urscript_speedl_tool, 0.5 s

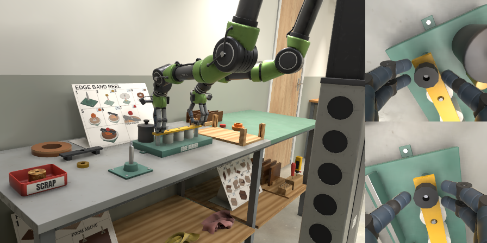R 84 272 1410, 0 100 0, 67 0 -75, 39, tips 0 -29 145, 12 27 147, -12 27 147. L -88 272 1215, 0 100 0, -34 0 94, 39, tips 0 29 145, 12 -27 146, -12 -27 147. Base. Camera 380, 1 19 98, 100 -5 0

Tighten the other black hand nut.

speedl(in_tool([-0.001, -0.002, 0.001, 0.00, 0.00, 0.08]), a=5) # right
rq_move(211) # right
set_thumb([0.000, 0.021, -0.006]) # right
set_index([0.000, -0.020, -0.005]) # right
set_middle([0.000, -0.019, -0.005]) # right
speedl(in_tool([0.000, 0.001, 0.002, 0.00, 0.00, 0.07]), a=5) # left
rq_move(203) # left
set_thumb([0.000, -0.019, -0.002]) # left
set_index([0.000, 0.013, -0.001]) # left
set_middle([0.000, 0.014, -0.002]) # left
set_base([0.000, 0.000, 0.000])
